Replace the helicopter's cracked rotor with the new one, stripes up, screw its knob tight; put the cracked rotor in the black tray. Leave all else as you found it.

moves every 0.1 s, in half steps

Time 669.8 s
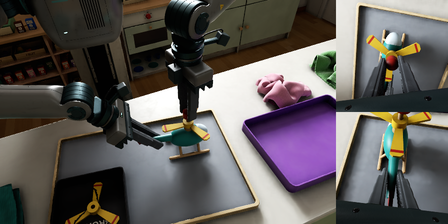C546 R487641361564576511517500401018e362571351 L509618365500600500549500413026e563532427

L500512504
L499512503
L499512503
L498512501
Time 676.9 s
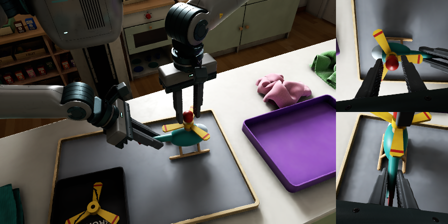C546 R487641361564576511517500401018e362571351 L509621365500600500411500454040e565540427

L499498503500408500500e494490496
L497498503
L496498501500486500500
L496498501500498500460
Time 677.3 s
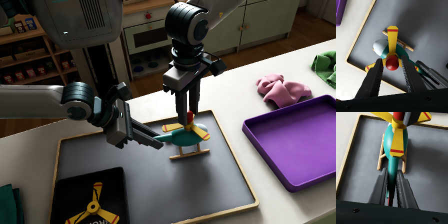C546 R487641361564576511517500401018e362571351 L509621365500600500436500423040e565538427

hold
hold
hold
L499498503500508500500
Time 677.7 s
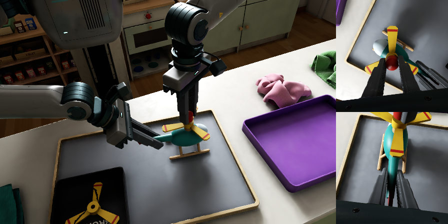C546 R487641361564576511517500401018e362571351 L509621365500600500436500423027e565538427

L499498503500546500500
L499498503500590500500
L499498503500622500500e500514496
L499498503500634500500
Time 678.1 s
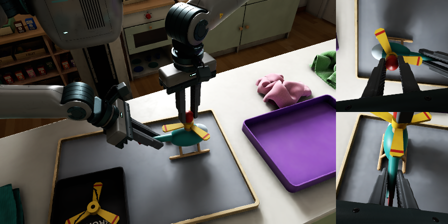C546 R487641361564576511517500401018e362571351 L509621365500600500406500466027e565540427

L499498503500636500500
L499498503500638500500e500514496
L498498501500638500500
L498498501500638500500
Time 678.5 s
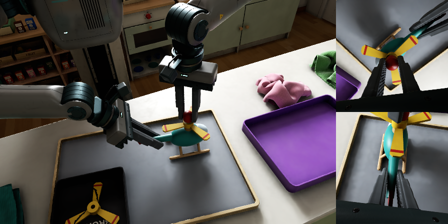C546 R487641361564576511517500401018e362571351 L509621365500600500412500547027e566542427

L498498501500638500500e500514496
L499498503500636500500
L499498503500636500500
L499498503500638500500e501512497
